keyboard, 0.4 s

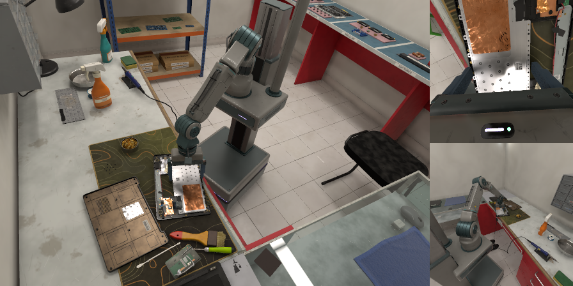R -11 833 640, 4 99 -17, -98 0 -18, 110. Base. Camera 1615, 8 71 70, 99 -12 0

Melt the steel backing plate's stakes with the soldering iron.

> r30 w1
